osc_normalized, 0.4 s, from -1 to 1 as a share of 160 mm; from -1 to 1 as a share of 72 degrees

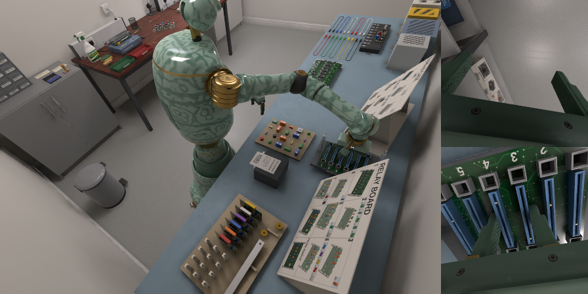R 441 -546 871, -1 0 -100, -52 85 1, 39. L 399 104 705, 0 0 -100, 0 100 0, 110. Base. Camera -166 -869 1697, 16 62 -77, 89 -42 -15

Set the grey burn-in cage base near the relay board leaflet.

[0.004, -0.005, -0.060, 0.000, 0.000, 0.000, 0.48, 0.000, 0.000, 0.000, 0.000, 0.000, 0.000, -1.00, 0.000, 0.000, 0.000]
